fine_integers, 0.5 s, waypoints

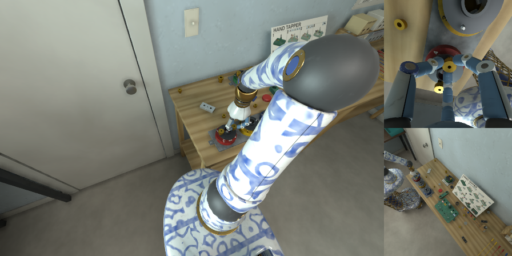R 336 -214 80, 0 -1 -100, -98 17 -1, 21, tips 0 -17 146, 19 8 147, -17 9 146. Base. Head -22 55. Camera 7 124 676, 53 -21 -82, -37 -93 0
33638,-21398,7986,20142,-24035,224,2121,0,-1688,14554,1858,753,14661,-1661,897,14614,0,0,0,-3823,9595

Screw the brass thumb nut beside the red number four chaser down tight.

33593,-21321,8189,21119,-23184,228,3582,0,-2550,14634,2180,1271,14651,-2217,1275,14676,3,5,2,-3823,9595
